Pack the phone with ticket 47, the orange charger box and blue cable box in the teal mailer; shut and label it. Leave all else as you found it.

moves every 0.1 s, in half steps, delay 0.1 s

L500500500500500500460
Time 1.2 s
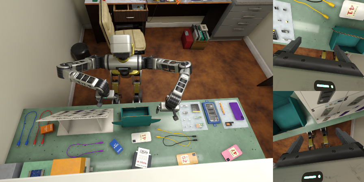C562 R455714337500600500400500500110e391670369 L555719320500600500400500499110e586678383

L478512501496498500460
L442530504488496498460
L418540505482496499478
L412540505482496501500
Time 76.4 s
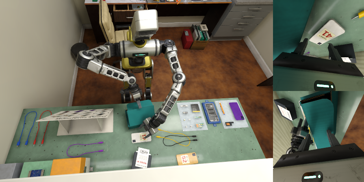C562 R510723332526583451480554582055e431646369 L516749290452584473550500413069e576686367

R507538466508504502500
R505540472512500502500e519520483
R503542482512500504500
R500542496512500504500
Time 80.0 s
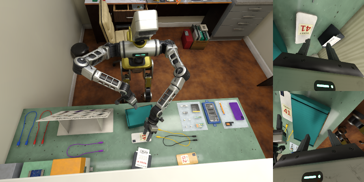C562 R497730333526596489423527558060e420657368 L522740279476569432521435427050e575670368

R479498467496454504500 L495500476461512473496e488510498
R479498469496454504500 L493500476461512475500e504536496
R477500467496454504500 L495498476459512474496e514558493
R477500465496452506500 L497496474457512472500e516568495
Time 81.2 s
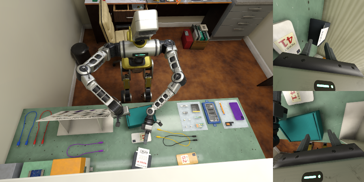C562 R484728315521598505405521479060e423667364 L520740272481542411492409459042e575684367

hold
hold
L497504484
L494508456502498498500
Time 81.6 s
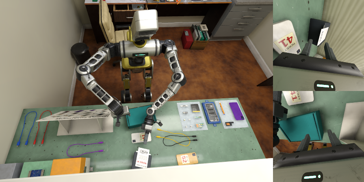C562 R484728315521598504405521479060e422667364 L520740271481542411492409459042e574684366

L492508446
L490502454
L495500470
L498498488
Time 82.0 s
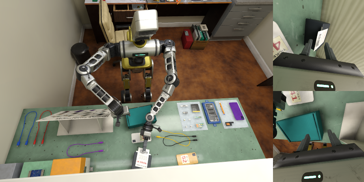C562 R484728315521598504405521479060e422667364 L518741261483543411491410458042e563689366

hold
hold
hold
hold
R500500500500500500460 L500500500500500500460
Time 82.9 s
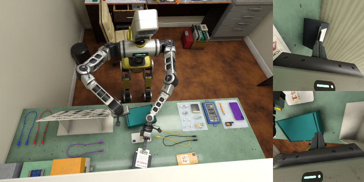C562 R484728315521598504405521479000e422667364 L518740261482542411492409459000e563689366

hold
hold
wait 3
R500502496
hold
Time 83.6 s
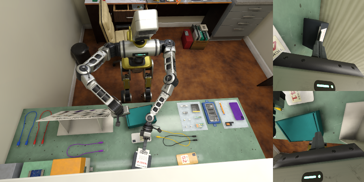C562 R484728315521598504405521479000e422667364 L518740261483542411492409459000e563689366

hold
L502504498
L502492502
L504476508502502500500
L507464522
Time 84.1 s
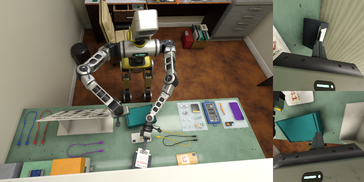C562 R484729315521598504405521479000e422667364 L518739261482543411491410458000e565686366

L507460534
L507460540
L510456544
L510448548
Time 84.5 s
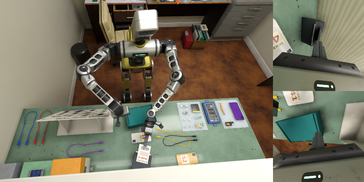C562 R484729315521598504405521479000e422667364 L520728270482543411491410458000e575676367

L508442550500506500500
L504448552500524500500
L498460558502542500500e579474531
L496472564502548500500e585494535
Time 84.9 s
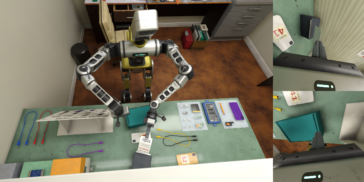C562 R484729315521598504405521479000e422667364 L521718280471543414486410459000e590667372

L495478570500550502500e577500535
L493486574500552502500e561488536
L495490576500552500500e541470534
L495494576500550500500
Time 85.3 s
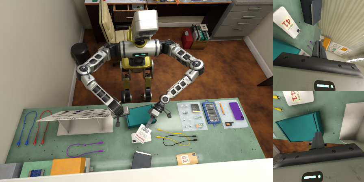C562 R484729315521598504405521479000e422667364 L520714296441543431472410467000e603664380

L497496576500550502500
L499502578500550500500e503458520
L499510576500550500500
L499530568502552500500
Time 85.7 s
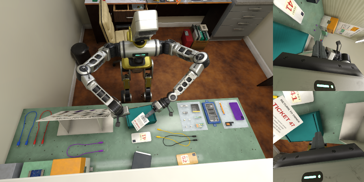C562 R484728315521598504405521479000e422667364 L519713314420542457463409480000e605655385

L500542552500548500500
L501530530500530500500
L500510510
hold
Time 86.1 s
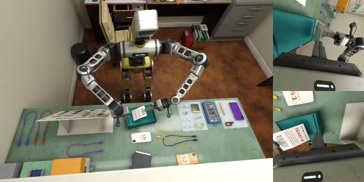C562 R484729315521598504405521479000e422667364 L520719323411542481459409491000e604657383

hold
hold
hold
L502522502
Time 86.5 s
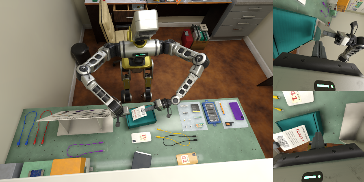C562 R484729315521598504405521479000e422667364 L519719323411542481459409491000e604657383

R506500502 L504544504500498500500
R534506509 L508548504
R563512518502500502500e539496485 L512542504
R573518519e549496482 L516538503
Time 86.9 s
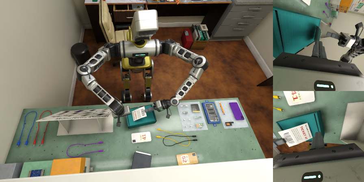C562 R489729316521598504405521479000e427667362 L521728324412542481459409490000e605664381

R569524517 L516538503
R551538514 L514536501
R532550509 L510534502
R518546503 L504522502
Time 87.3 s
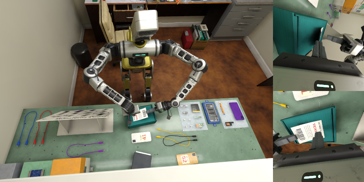C562 R502736320520598505404520479000e435670358 L524736324412542480459409490000e607670381

R508534502 L502506500
R500518502
hold
hold
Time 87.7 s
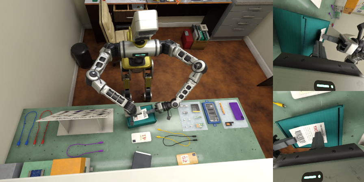C562 R504742320520598504404521479000e436672358 L524738325412542480459409490000e607670381

L500500500500500500513
hold
hold
hold
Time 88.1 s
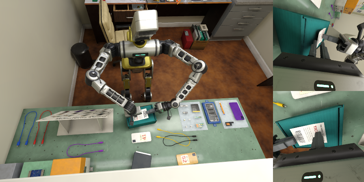C562 R504742320520598504404521479000e436672358 L524738325412542480459409491013e607670381

hold
hold
L522498505
L542496508
L548498510
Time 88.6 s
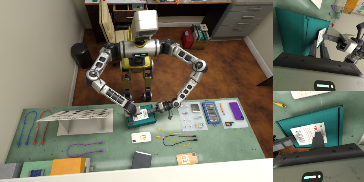C562 R504742320520598504404521479000e436672358 L529737326412542480459409491013e610669383

L542502508
L524512505
R502506502 L506520502
R520506505 L500516500
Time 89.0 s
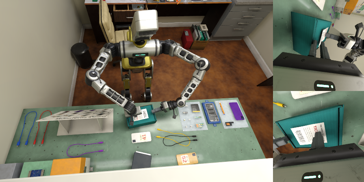C562 R504742320520598504404520479000e436672358 L535739327411542480459409491012e613670385

R542506510 L500510500500500498500
R559508514
R561508514
R561508514e544500494
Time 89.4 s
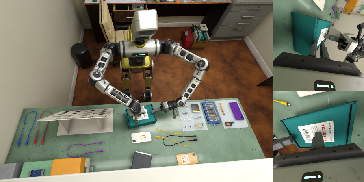C562 R513742322518598504404519479000e443671356 L535739327411542480459409491012e613670385

R561508514
R559508514
R555506514
R538492511
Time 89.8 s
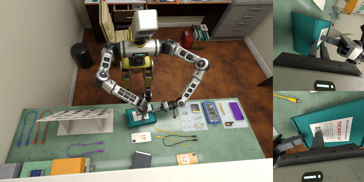C562 R525742324519598504404519479000e453671356 L535739327412542480459409491012e613670386

R512476504 L496506498
R472452491 L498484500
R452444488 L500462500
R466462493 L500466500
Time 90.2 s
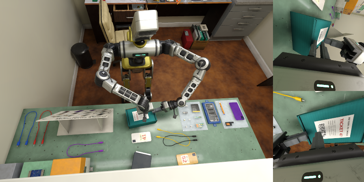C562 R520732323520598504404521479000e448668357 L535734327412543480458409491013e613667386

R488488498
hold
hold
R464476499502494496540 L522460507497508514532
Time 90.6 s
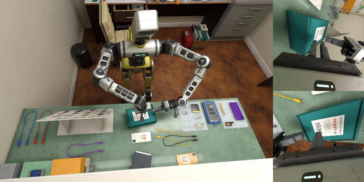C562 R520732323520598505404521479000e447667357 L535733327412543480458410491013e613666387

R428452499504488492540e429482517 L547420516495514528500
R412442497504488492540 L555406518495514532500
R420448499504488492511 L551414518495514528500
R452468498 L532448511497510518500
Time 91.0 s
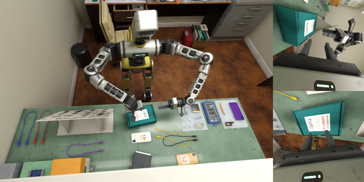C562 R503720323526596509408527471045e431664361 L546715331403522489478402498045e621665395

hold
hold
hold
hold
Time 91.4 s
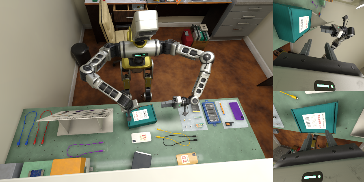C562 R501719323526596510408528471045e430664362 L547713331402519490481402499045e621666395

L500500500
R500500502
hold
hold
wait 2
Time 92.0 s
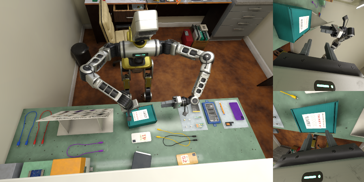C562 R501719323526596510408528471045e429664362 L547713331402519490481402498045e621666395

hold
hold
hold
hold
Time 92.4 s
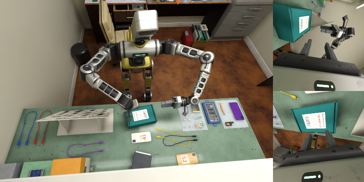C562 R501719323526596510408528471045e429664362 L548713331402519490481402498045e621666395

hold
hold
hold
hold
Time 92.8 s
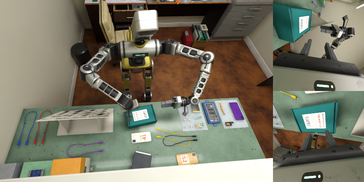C562 R501719323526596510408528471045e429664362 L548713331402519490481402498045e621666395

done
